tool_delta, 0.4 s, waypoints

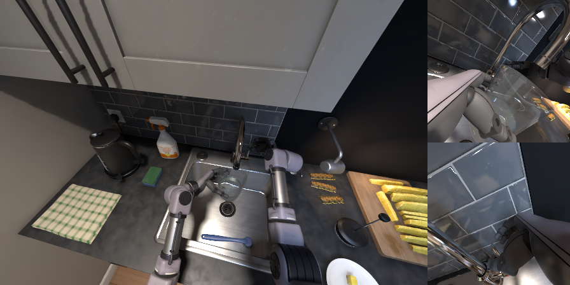R 190 567 525, -73 54 43, 56 11 82, 40, tips 15 19 124, 23 75 125, 5 73 125, -13 73 121, -34 74 110. L 57 610 340, 92 37 -11, -13 2 -99, 96, tips 14 9 123, 26 -110 122, 5 -107 126, -16 -103 122, -39 -98 105. Base. Head 12 46. Camera 1615, 0 72 69, 100 0 0

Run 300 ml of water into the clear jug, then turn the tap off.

R500500500500501499499t500500500i500500500m500501500r500501500l499501500 L501499499500500499491t500478502i499529506m500526500r499505501l500500500 B500500500
